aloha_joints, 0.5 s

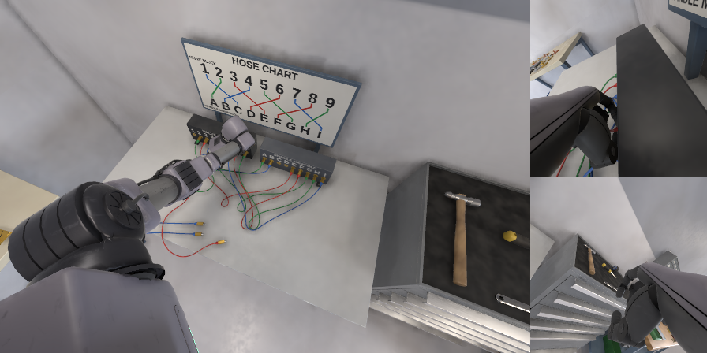R joints -25 15 140 0 -50 0, 406 -311 296, 48 -15 -86, 87 20 45, 12, tips 16 27 109, 23 66 110, 5 44 74, -11 40 66, -27 37 59. L joints 13 33 50 8 -86 134, 328 657 41, 16 1 -99, 84 -52 13, 0, tips 12 -34 108, 22 -55 110, 5 -45 63, -12 -43 55, -28 -40 51. Torso joints 601. Base. Head 59 62. Camera 193 55 896, 24 40 -88, 86 -51 0
[0.233, 0.579, 0.873, 0.145, -1.492, 2.342, 0.00, 0.012, -0.034, 0.108, 0.022, -0.055, 0.110, 0.005, -0.045, 0.063, -0.012, -0.043, 0.055, -0.028, -0.040, 0.051, -0.435, 0.266, 2.443, 0.000, -0.874, 0.008, 0.13, 0.016, 0.027, 0.109, 0.023, 0.066, 0.110, 0.005, 0.044, 0.074, -0.011, 0.040, 0.066, -0.027, 0.037, 0.059, 0.601, 0.000, 0.000, 0.000, 1.033, 1.083]

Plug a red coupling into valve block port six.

[0.218, 0.585, 0.893, 0.155, -1.501, 2.344, 0.13, 0.017, -0.028, 0.108, 0.023, -0.066, 0.109, 0.005, -0.045, 0.070, -0.012, -0.040, 0.064, -0.028, -0.039, 0.055, -0.437, 0.262, 2.445, 0.000, -0.875, 0.005, 0.13, 0.016, 0.027, 0.109, 0.023, 0.066, 0.110, 0.005, 0.044, 0.074, -0.011, 0.040, 0.066, -0.027, 0.038, 0.059, 0.601, 0.000, 0.000, 0.000, 1.030, 1.083]
